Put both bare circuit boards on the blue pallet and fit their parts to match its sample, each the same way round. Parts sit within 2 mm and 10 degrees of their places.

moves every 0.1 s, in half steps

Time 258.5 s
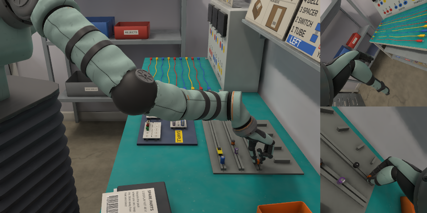C524 R569619420500600500600500497000t513532605i514548606m506537562e487549381 L412562571500600500461500408081t513510603i518411604m503411605e345556524

Rm500500498
R498496499t501507498i501495498
R497488501i501495499m500500498
R496476500
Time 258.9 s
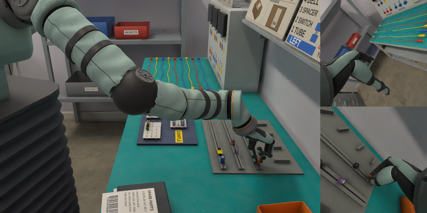C524 R569618420500600500600500497000t513533605i514547606m506537560e487549381 L412562571500600500461500408081t513510603i518411604m503411605e345556524

R494464500
R490454505
R471458515
R447466527
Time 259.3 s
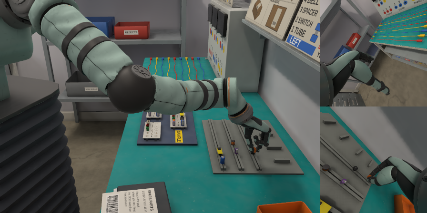C524 R564610422500600500600500497000t513533605i514548606m506537559e487546377 L412562571500600500461500408081t513510603i518411604m503411605e345556524

R423480539
R409490549
R403496553e471524491
R400498554
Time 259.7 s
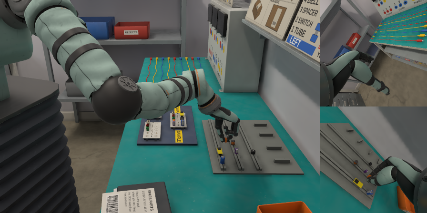C524 R545608433501600500600499497000t513533605i514548606m506537559e480550373 L412562571500600500461500408081t513510603i518411604m503411605e345556524

R398498555
R398498555
R398498555e469542520
R398498555
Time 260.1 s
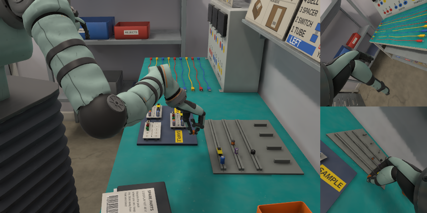C524 R522608445501600500600499496000t513533605i514548606m506537559e472559375 L412561571500600500461500408081t513510603i518411604m503411605e345556524

R399498556
R399498556e459552540
R403498553499498502500
R411500547
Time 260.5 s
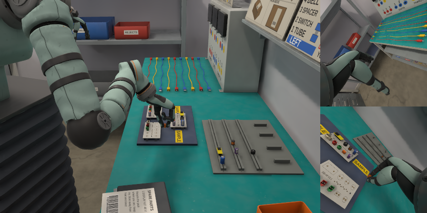C524 R501608457500600500600500497000t513533605i514548606m506537559e462570383 L412562571500600500461500408081t513510603i518411604m503411605e345556524

R422504541
R438508532e469524531
R458518520
R477526510
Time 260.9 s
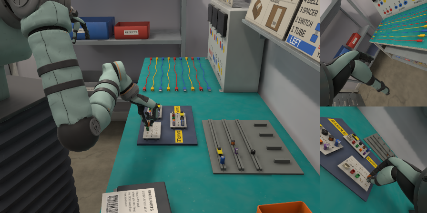C524 R489612463500600500600500497000t513533605i514548606m506537559e455576389 L412562571500600500461500408081t513510603i518411604m503411605e345556524

R490524503
R498518499
hold
R498500499
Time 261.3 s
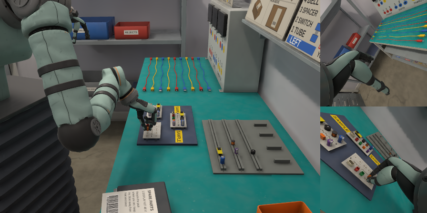C524 R488615463500600500600500497000t513533605i514548606m506537559e455576389 L412562571500600500461500408081t513510603i518411604m503411605e345556524

hold
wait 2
Rt500505499m500500499
hold
hold
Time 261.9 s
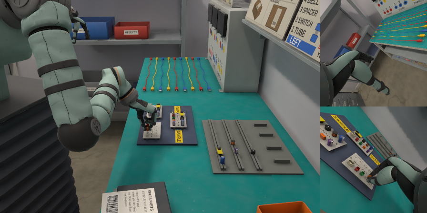C524 R488615463500600500600500497000t513533605i514547606m506537559e455576389 L412562571500600500461500408081t513510603i518411604m503411605e345556524

R496498499503502493500
R494500500506502485500
R494500500505502487500
R496498500503502493500
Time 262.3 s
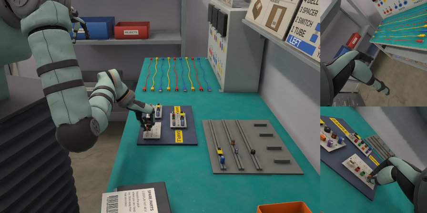C524 R488616463507600503600493496000t512533605i514547606m506537558e454576388 L412562571500600500461500408081t513510603i518411604m503411605e345556524

R496500499
R498500499499500497500
R498500499
R498500499
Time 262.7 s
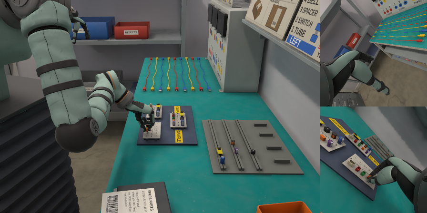C524 R488616464509600503599491495000t512533605i514547606m506537558e454576388 L412562571500600500461500408081t513510603i518411604m503411605e345556524

R498500499
R498502499
hold
R499500497
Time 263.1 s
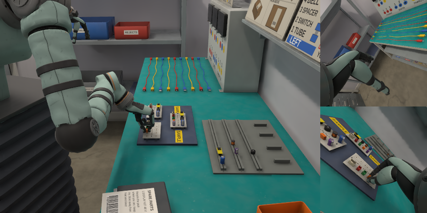C524 R488617464509600503599491495000t512533605i514547606m506537558e454576388 L412562571500600500461500408081t513510603i518411604m503411605e345556524

hold
hold
hold
hold
hold
